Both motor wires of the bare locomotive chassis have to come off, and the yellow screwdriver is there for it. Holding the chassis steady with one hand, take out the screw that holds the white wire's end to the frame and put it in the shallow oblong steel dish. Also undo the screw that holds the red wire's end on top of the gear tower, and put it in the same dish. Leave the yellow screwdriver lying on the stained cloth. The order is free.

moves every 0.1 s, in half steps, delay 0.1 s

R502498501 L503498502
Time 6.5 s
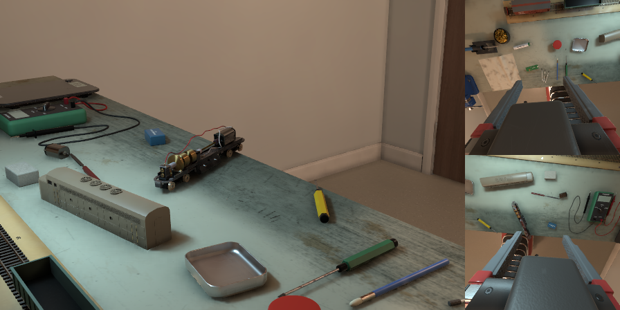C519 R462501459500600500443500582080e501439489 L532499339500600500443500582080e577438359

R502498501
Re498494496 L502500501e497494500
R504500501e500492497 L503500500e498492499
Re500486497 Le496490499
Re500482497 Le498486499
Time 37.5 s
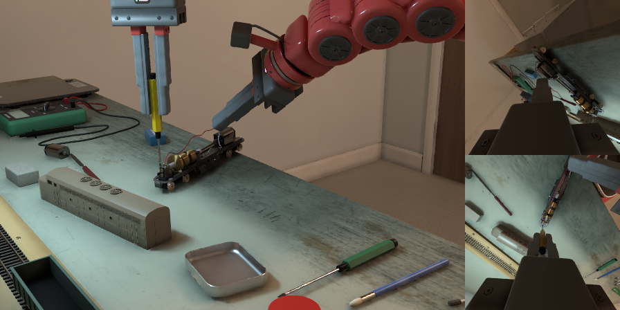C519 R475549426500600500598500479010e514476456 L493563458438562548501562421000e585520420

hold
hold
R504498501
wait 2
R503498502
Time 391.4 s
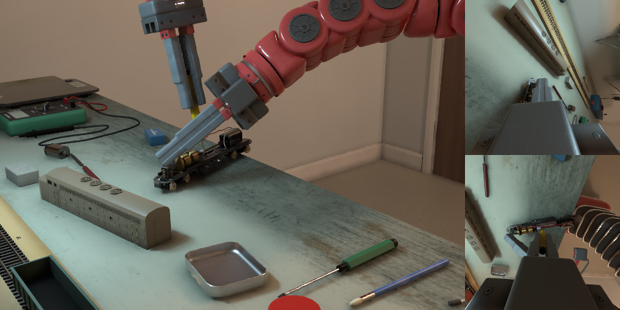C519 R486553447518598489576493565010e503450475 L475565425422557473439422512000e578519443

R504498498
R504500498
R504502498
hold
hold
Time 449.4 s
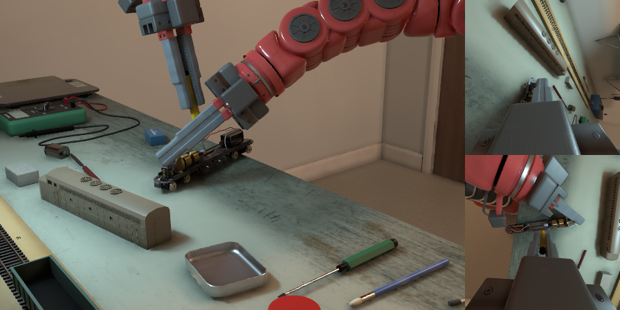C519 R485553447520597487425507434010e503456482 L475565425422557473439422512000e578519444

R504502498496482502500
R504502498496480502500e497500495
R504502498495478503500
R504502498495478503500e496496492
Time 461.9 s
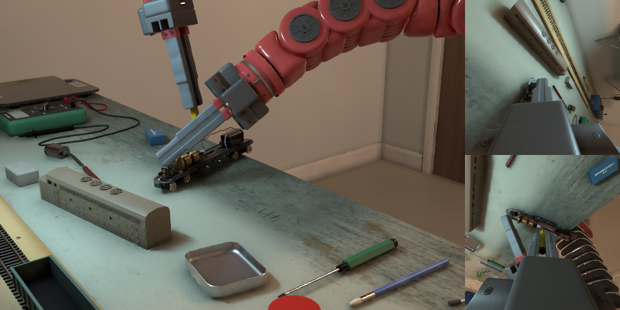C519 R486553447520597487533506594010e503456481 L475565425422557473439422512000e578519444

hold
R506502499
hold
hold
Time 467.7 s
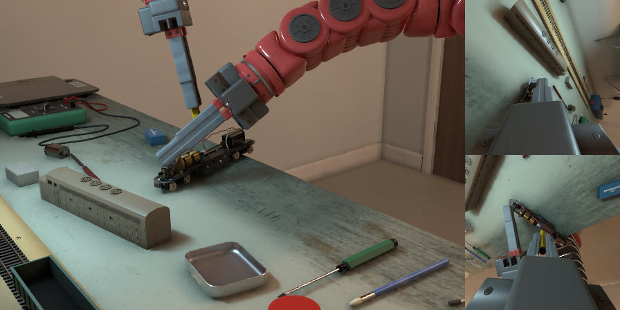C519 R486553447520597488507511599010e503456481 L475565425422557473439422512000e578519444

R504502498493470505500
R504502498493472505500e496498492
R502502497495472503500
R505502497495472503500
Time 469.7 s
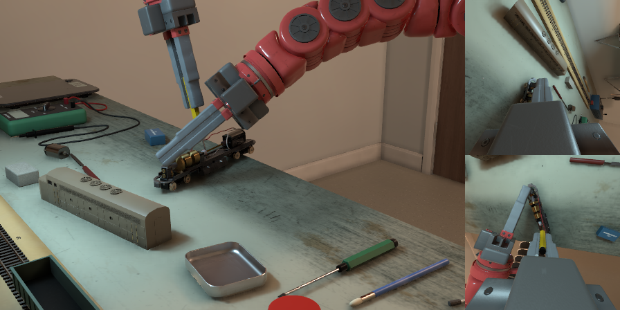C519 R486553447521597487448522583010e503456481 L475565425422557473439422512000e578519444

R504500498492470504500e496506499
R504500498492470504500e492498491
R501500498492468504500
R502500497493468505500
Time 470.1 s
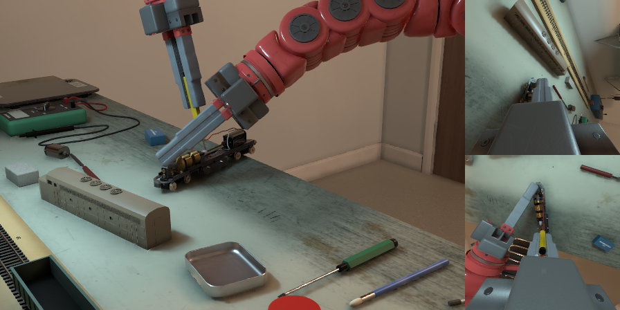C519 R486553447520597487434523572010e503456481 L475565426422557473439422512000e578519444

R504500498493470505500
R504500498493470505500
R504500498493470505500e498508499
R502500497493470502500e492498491
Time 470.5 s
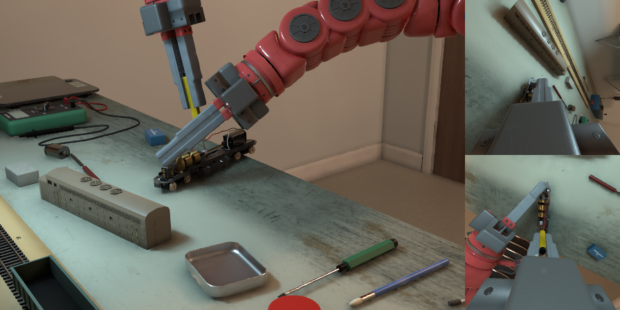C519 R486553447520597487422524559010e503456481 L475565426422557473439422512000e578519444

R502500497493470502500
R502500497493470502500
R505500497493470505500
R504500498493470505500
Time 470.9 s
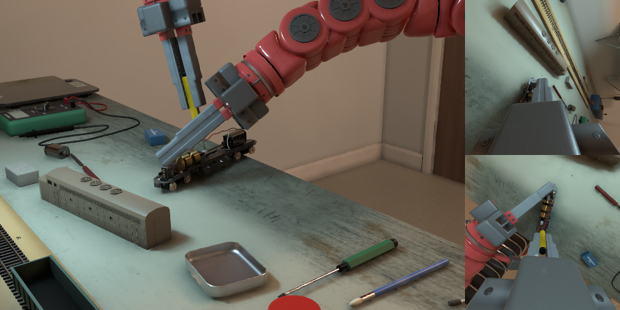C519 R486553447521597487413524544010e503456481 L475565426422557473439422512000e578519444

R504500498495478503500
hold
hold
hold
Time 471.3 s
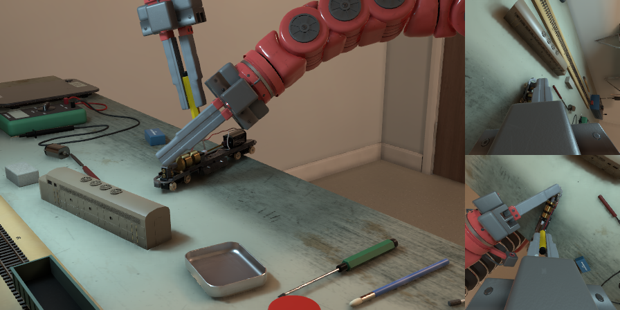C519 R486553447520597487408523531010e503456481 L475565426422557473439422512000e578519444

hold
R504500498497490500500e497500498
R504500498496482502500e493496489
R504500498495474503500
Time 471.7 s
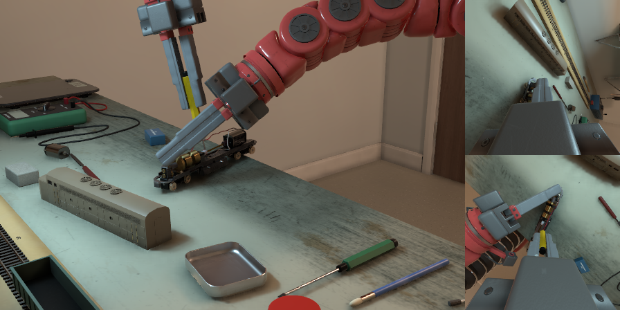C519 R486553447520597487407523529010e503456481 L475565426422557473439422512000e578519444

R505500497495470503500
R504500498493470502500
R504500498493470502500
R506500499492470504500e499504502
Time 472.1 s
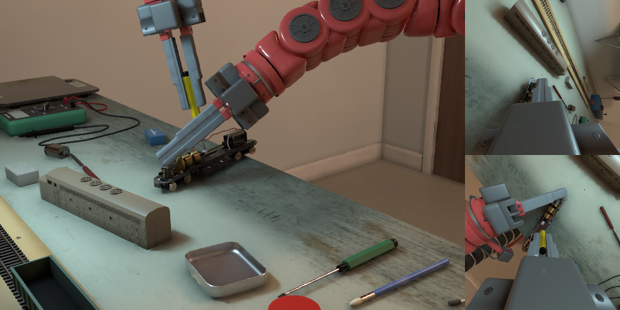C519 R486553447520597488403522513010e503456481 L475565426422557473439422512000e578519444

R504500501492470504500e493494492
R506500499493470505500
R504500498495470503500
R504500498495470503500
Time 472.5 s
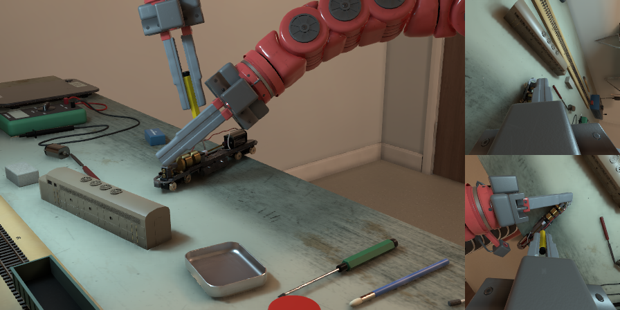C519 R486553447520597487402519496010e503455481 L475565426422557473439422512000e578519444

R503500500493470502500
R503500500493470502500
R504500498495468503500e498498493
R504500498495468503500
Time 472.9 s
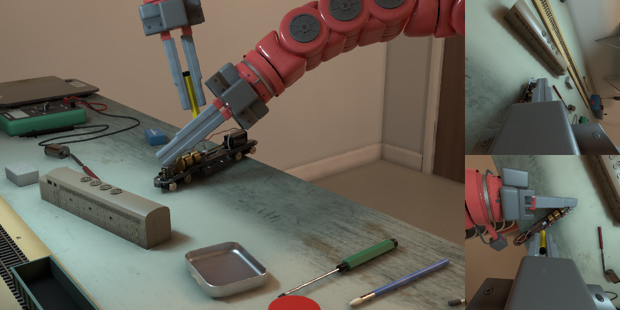C519 R486553447520597487404517479010e503456482 L475565426422557473439422512000e578519444

R504500498495470503500
R503500500493470502500
R504500501492470504500
R506500499493470505500
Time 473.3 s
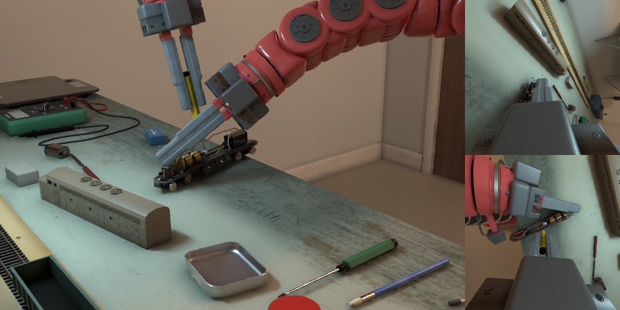C519 R486553447520597487409514462010e503456481 L475565426422557473439422512000e578519444

R504500498495472503500e498502496
R504500498496478502500
hold
R503500500
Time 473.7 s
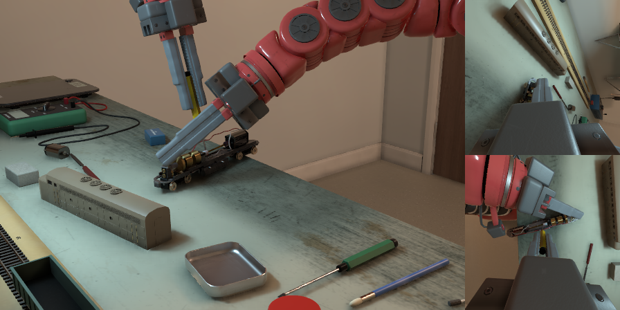C519 R486553447520597487415511449010e503456482 L475565426422557473439422512000e578519444

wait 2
R503498500
R502496501
R502494501
R499490502
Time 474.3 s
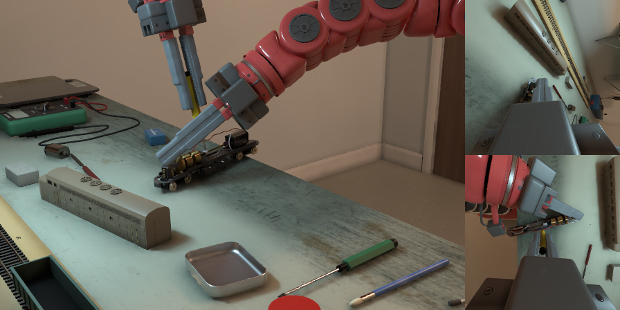C519 R486553447520597487416511448010e503456482 L475565426422557473439422512000e578519444

hold
hold
hold
hold
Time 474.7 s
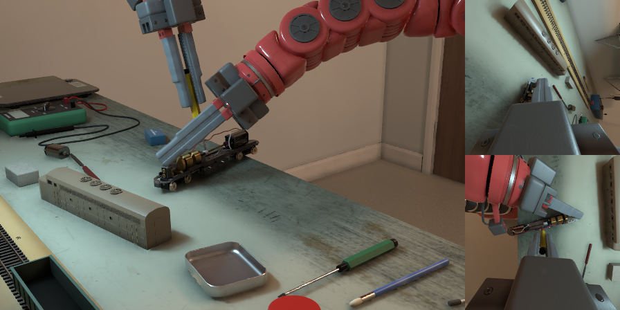C519 R486552447521597487416511448010e503456482 L475565426422557473439422512000e578519444

hold
hold
hold
R504492501
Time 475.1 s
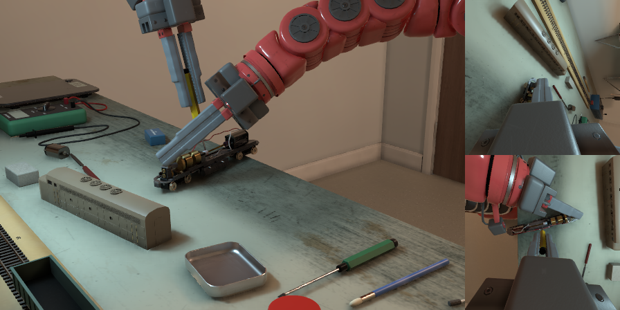C519 R486552447521597487416511448010e503456482 L475565426422557473439422512000e578519444

R502486504498500499500
R502480504
R499480504498500496500
R499486502498500493500
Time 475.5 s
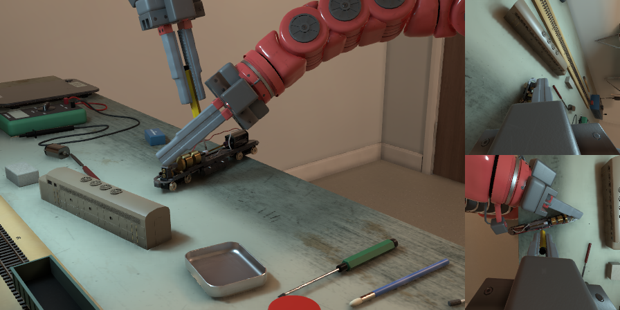C519 R486551448521597487416511447010e503455483 L475565426422557473439422512000e578519444

R500494503495500491500
R502498501494500488500
R503500502493500489500
R502500501493500489500
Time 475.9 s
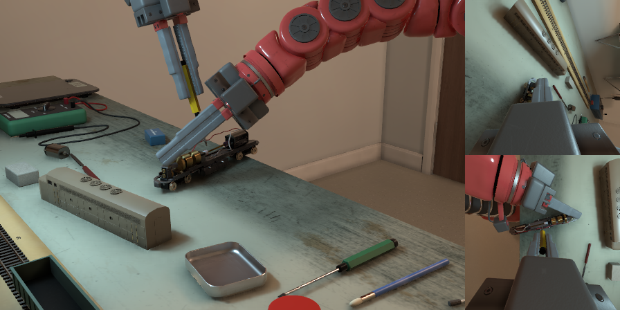C519 R485549448525595484416514447010e501456485 L475565426422557473439422512000e579519444

R503500500493500489500
R504498501493500489500
R503498502493500489500
hold
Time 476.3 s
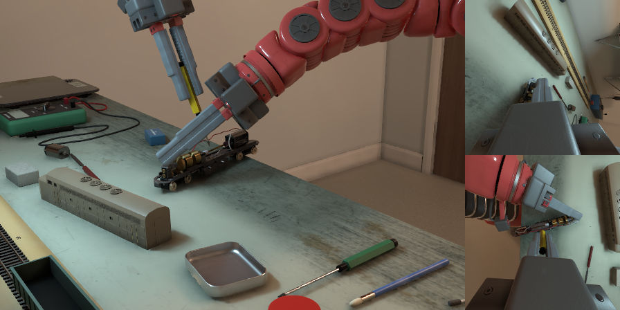C519 R485550448531593480417517446010e499460487 L475565426422557473439422512000e579519444

R504500501
hold
hold
hold
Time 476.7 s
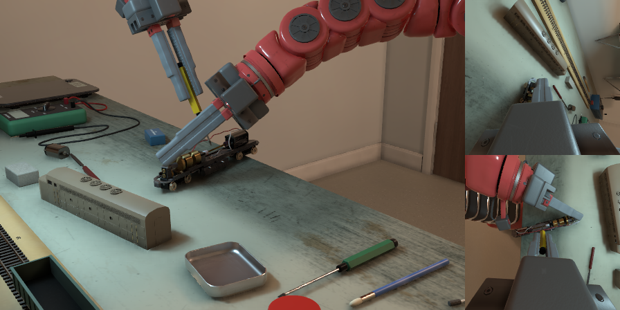C519 R485550448534591478418518446010e498462488 L475565426422557473439422512000e579519444

R504500498
R504504498
R505508497
R504508498
R503504500
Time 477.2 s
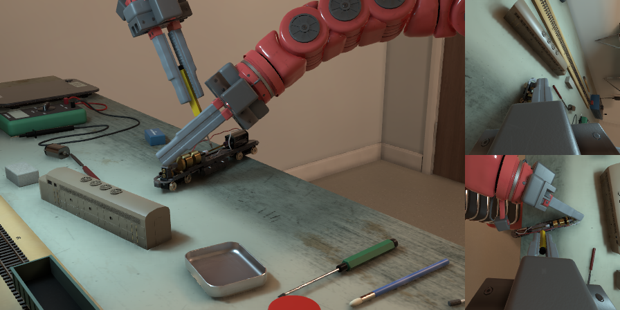C519 R485551448534591479418518446010e498463488 L475565426422557473439422512000e578519444

R499500502
R496498505
R495498503
R495498503
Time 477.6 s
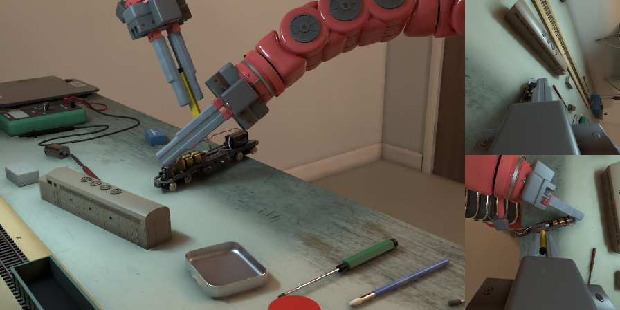C519 R485552448534591478418518446010e497463488 L475565426422557473439422512000e578519444

R495498503
R493498505
R493496505
R495496503
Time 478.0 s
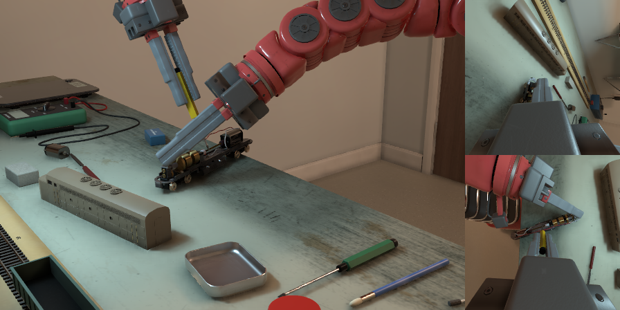C519 R484552449535591478418518446010e497464488 L475565426422557473439422512000e578519444

R495498503
R495498503
R495498503
R495498503
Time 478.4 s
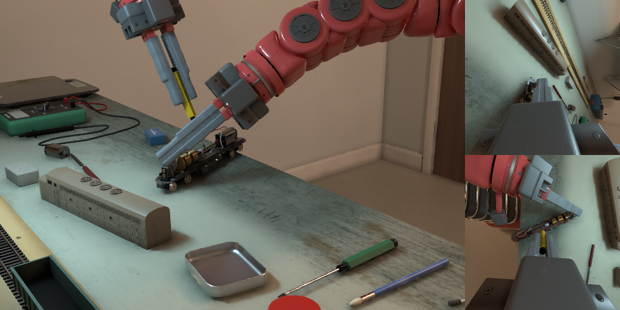C519 R483551450535591478418518446010e496465488 L475565426422557473439422512000e578519444

R496498505
hold
hold
hold
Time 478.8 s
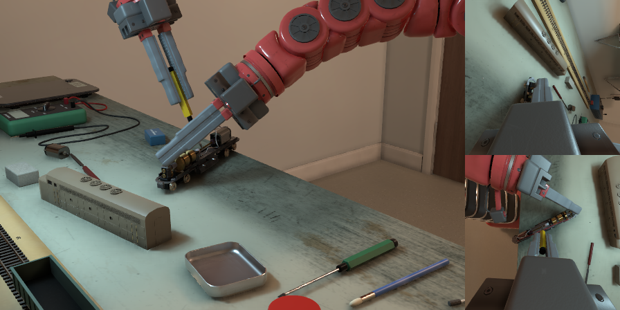C519 R482551451534591478418518446010e496465488 L475565425422557473439422512000e578519444

R503498500
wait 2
R504496498
R505496497
R505492497
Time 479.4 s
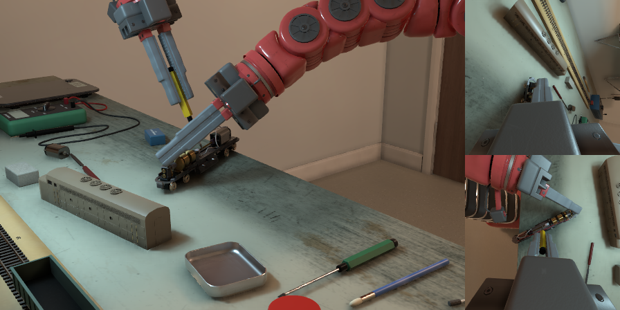C519 R482552451534591478418518446010e496465488 L475565425422557473439422512000e578519444

R504488498
R503484500
R503484500
hold
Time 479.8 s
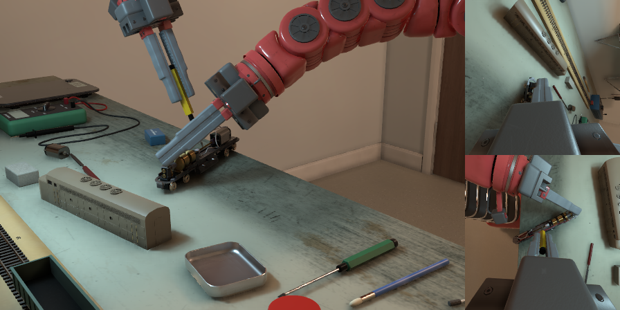C519 R482550450534592479418518446010e496464488 L475565425422557473439422512000e578519444

hold
hold
hold
R503494500502500504500
R502494497505500507500
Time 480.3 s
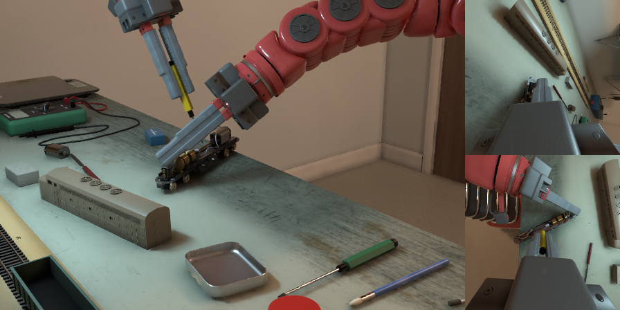C519 R482549450534591479418518446010e496463489 L475565425422557473439422512000e578519444

R501492496507500511500
R502494494509500512500
R505494497507500513500
R507494498507500513500
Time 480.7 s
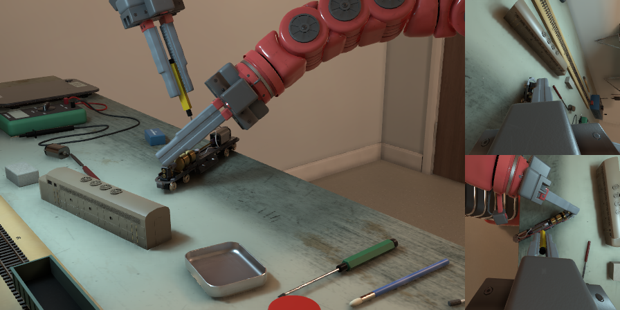C519 R482549450530594482417516447010e497460487 L475565425422557473439422512000e578519444

hold
hold
hold
hold
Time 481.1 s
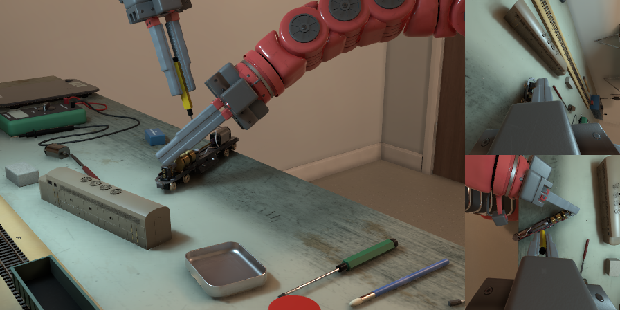C519 R482548450524596485416513447010e500456486 L475565425422557473439422512000e578519444

R498498496503500500500
R494500495505500497500
hold
R498500499
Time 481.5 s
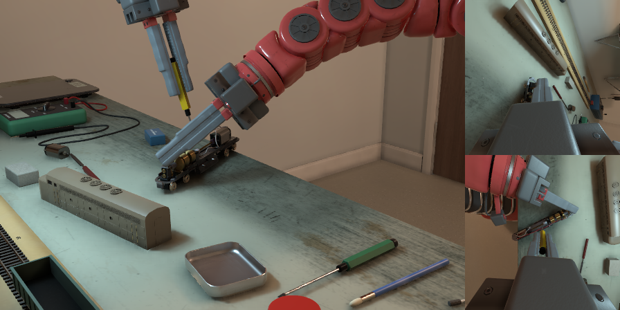C519 R481548449525596486416514447010e499456484 L475565425422557473439422512000e578519444

hold
hold
R503498500
hold
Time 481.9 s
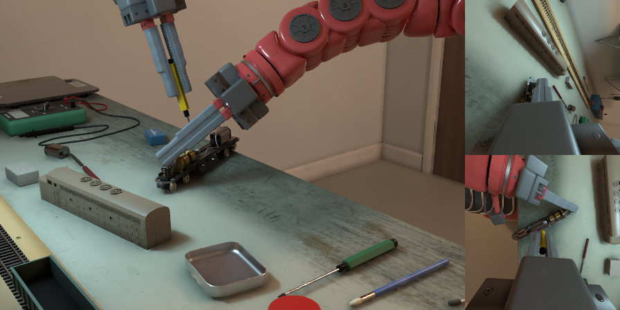C519 R481549449526596487416515448010e498457483 L475565425422557473439422512000e578519444

R503498500505520497500
R504498498516556492500
R503496500524588489500e487470475
R503496500530608485500e487474477
R503496500532616485500e490480480
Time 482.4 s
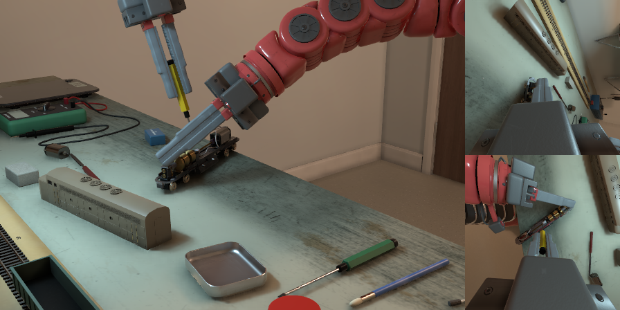C519 R481549449526596487407521470010e497455482 L475565425422557473439422512000e578519444

R504496498532618485500e495488486
R506498499534620483500e498496493
R503496500534620483500e498500499
R503494500532620485500e498504499
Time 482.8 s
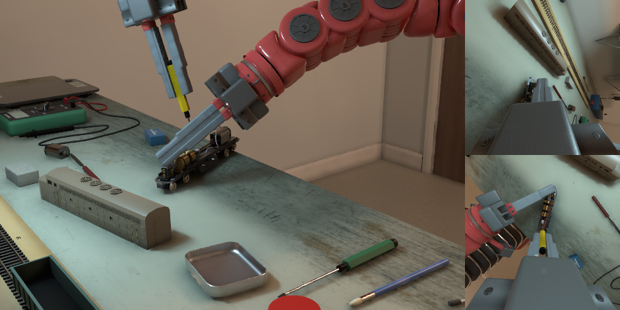C519 R481549449526596487412529537010e496452479 L475565425422557473439422512000e578519444

R501496498532618485500e500506503
R503496500532618485500e500506503
R500498500532620482500e494506501
R503498500523588487500e497504500 Le497496498
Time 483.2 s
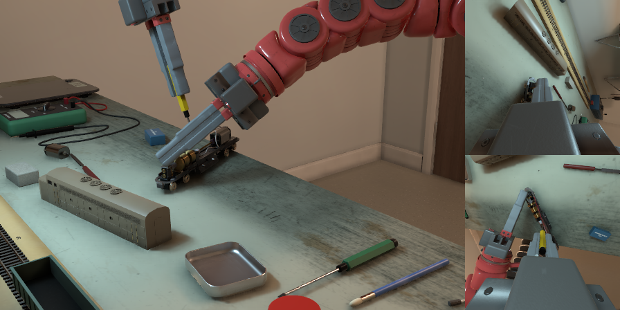C519 R481549449526596487458523587010e497452480 L475565425422557473439422512000e578519444

R503498500509534495500
R503496500495482503500
R504498501487452507500
R506498499484440508500
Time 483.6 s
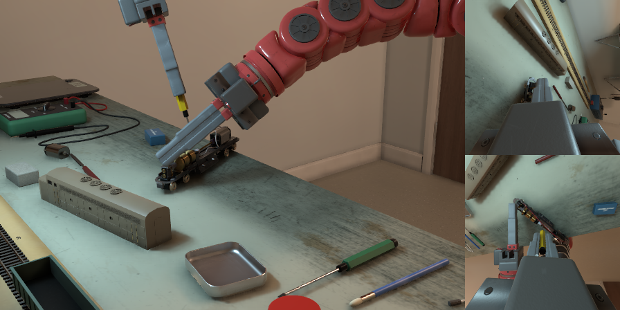C519 R481549449526596487487517598010e497453480 L475565425422557473439422512000e578519444

R503496500483436509500
R501496498485446509500
R503498500491466505500
hold
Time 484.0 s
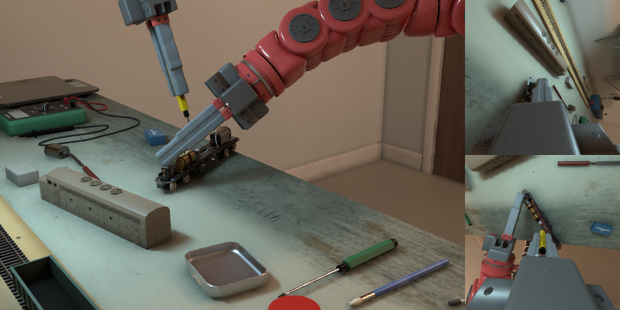C519 R481549449526596487455524586010e498456483 L475565425422557473439422512000e578519444

hold
hold
hold
R503500500
R502504501
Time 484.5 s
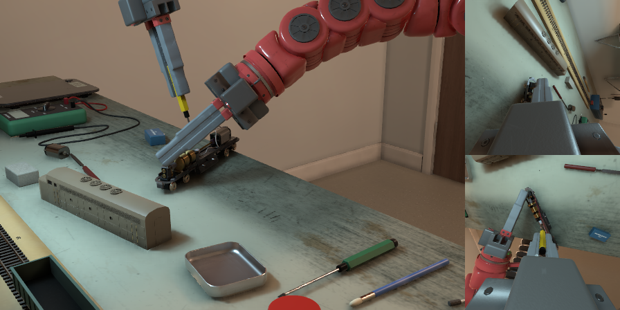C519 R481549449526596487449525582010e498457483 L475565425422557473439422512000e578519444

R503508500
R504510498
R504512498
R504512498
